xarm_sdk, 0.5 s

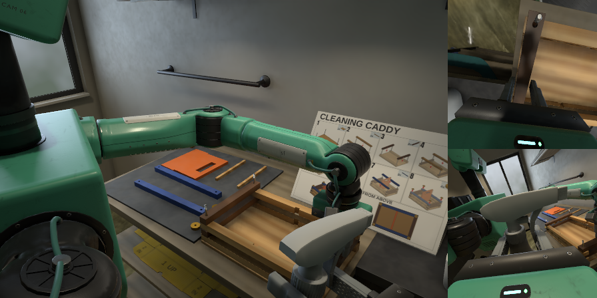R 310 -321 313, -12 99 -1, 98 12 -17, 51. L 594 -139 87, 0 0 -100, -32 95 0, 33. Base. Camera 126 -512 585, 42 81 -41, 87 -48 -5
right.set_servo_cartesian([310.4, -320.8, 312.8, -92.5, -80.4, 9.3])
right.set_gripper_position(394)
left.set_servo_cartesian([594.0, -139.5, 87.1, 180.0, 0.0, -161.1])
left.set_gripper_position(255)
base.move(0.0, 0.0, 0.0)

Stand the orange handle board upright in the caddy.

right.set_servo_cartesian([310.1, -321.0, 313.4, -92.8, -80.3, 9.5])
right.set_gripper_position(356)
left.set_servo_cartesian([593.6, -119.4, 152.1, 180.0, 0.0, -161.1])
base.move(0.1, 0.0, 0.0)
